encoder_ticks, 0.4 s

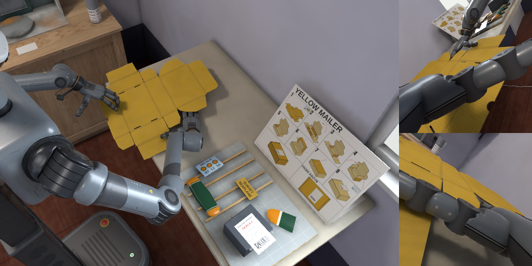R joints 30 36 -57 80 54 -16 -9, 612 -63 811, 22 24 -95, 63 70 33, 96, tips 124 2 31, 33 142 96, 6 153 102, -22 145 97. L joints -24 55 -11 126 66 -41 -34, 404 253 876, 13 -11 -99, -63 76 -17, 89, tips 124 -2 32, 29 -106 123, 6 -108 123, -18 -107 121. Torso joints 756. Base. Camera 21 -731 2019, 41 42 -81, 71 -70 0
2385,2455,1395,2963,2667,1870,1944,96,124,2,31,33,142,96,6,153,102,-22,145,97,1781,2669,1924,3482,2804,1583,1659,89,124,-2,32,29,-106,123,6,-108,123,-18,-107,121,756,0,0,2048

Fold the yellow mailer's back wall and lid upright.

2383,2454,1397,2964,2663,1872,1945,96,124,1,31,33,140,100,6,152,102,-22,147,94,1783,2497,1884,3435,2644,1713,1725,89,124,0,31,29,-106,124,6,-108,124,-18,-107,120,756,0,0,2048
